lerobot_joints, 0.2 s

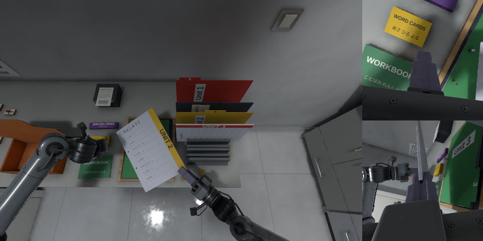R joints -7 38 -64 105 23 20 81, 318 -5 137, 67 75 3, 35 -28 -89, 4. L joints 7 48 -21 110 -73 -60 -61, 431 353 106, 35 16 -92, 26 -96 -7, 0. Torso joints 539. Base. Head 0 66. Camera 220 0 843, 41 0 -91, 0 -100 0
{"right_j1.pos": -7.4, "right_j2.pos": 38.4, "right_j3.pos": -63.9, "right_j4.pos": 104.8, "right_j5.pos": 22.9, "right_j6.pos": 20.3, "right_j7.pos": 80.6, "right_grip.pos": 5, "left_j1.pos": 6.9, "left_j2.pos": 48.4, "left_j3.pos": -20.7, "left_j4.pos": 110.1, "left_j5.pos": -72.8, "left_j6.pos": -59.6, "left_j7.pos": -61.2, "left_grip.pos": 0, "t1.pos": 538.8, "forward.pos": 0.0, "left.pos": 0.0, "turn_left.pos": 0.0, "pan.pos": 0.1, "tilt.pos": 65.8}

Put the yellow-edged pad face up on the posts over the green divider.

{"right_j1.pos": -11.1, "right_j2.pos": 30.8, "right_j3.pos": -62.9, "right_j4.pos": 100.7, "right_j5.pos": 26.9, "right_j6.pos": 20.8, "right_j7.pos": 82.4, "right_grip.pos": 0, "left_j1.pos": 6.9, "left_j2.pos": 48.4, "left_j3.pos": -20.7, "left_j4.pos": 110.1, "left_j5.pos": -72.7, "left_j6.pos": -59.6, "left_j7.pos": -61.3, "left_grip.pos": 0, "t1.pos": 538.9, "forward.pos": 0.1, "left.pos": 0.0, "turn_left.pos": 0.0, "pan.pos": 0.0, "tilt.pos": 65.8}
